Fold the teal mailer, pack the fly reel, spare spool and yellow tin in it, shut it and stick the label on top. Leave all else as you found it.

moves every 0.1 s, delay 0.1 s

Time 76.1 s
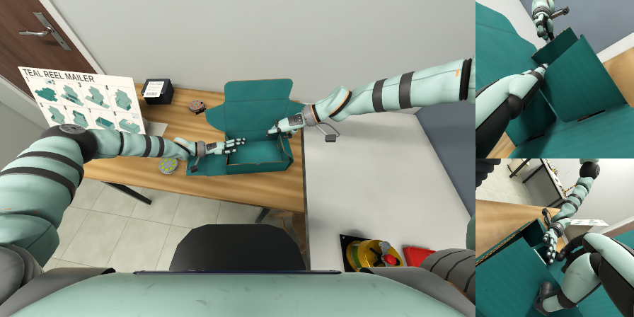C560 R536611335477596516403478491025t514514590i513565592m505537562e604527292 L494643334564577495427559466024t544412562i522379581m504372586e408573300 E500553

R548483506499499508500 Lt503503503m496503503
R554488507499498509500 Lt502504504m497502503
R556493508499498510500
R557498508499498510500
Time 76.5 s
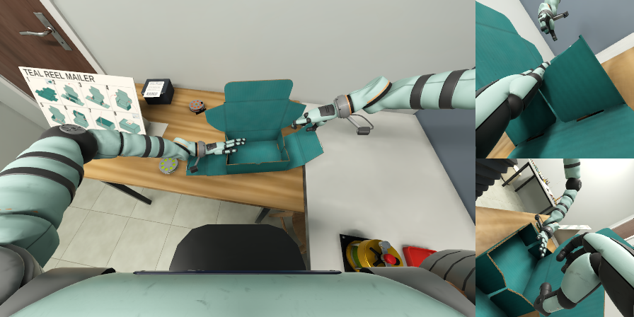C560 R555604337466593515406467489025t514513591i513565592m505537562e614528282 L494643335564577495427559466023t545412562i522379581m503372586e408573301 E500553

R555503507499498510500 Lt504504503
R547510506499498509500 Lm497505505
R537515505499499507500 Lt505503503
R520511504
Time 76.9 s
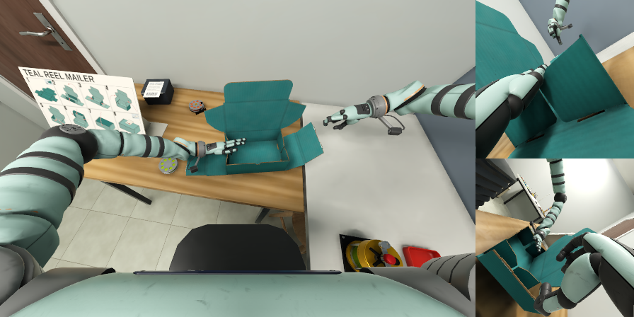C560 R579605339452586513413453487025t514513591i513565592m505537562e617537280 L494643335564577495427559466024t541412562i522379581m504371586e408573300 E500553

R505504502 Lm497501501
L498514498t502503502m497500500
Lt502503503
Lt502503503m496501500
